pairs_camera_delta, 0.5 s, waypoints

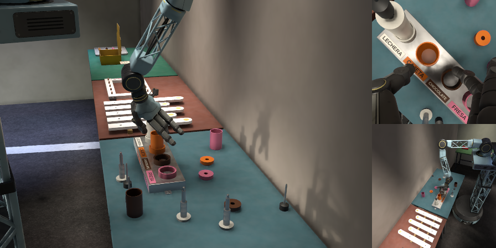R -130 33 1678, 23 73 65, 83 19 -51, 78, tips 0 -52 176, 30 115 165, 0 49 178, -30 113 167. Camera 1576, 1 -93 -37

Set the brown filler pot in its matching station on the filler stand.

position x=-16 y=+41 z=-110 rotation rx=-0.8 ry=+19.0 rz=+9.1 grip=+3 thumb thumb_x=+0 thumb_y=-1 thumb_z=+0 index index_x=+0 index_y=+9 index_z=-8 middle middle_x=+0 middle_y=+2 middle_z=+0 ring ring_x=+0 ring_y=+12 ring_z=-10
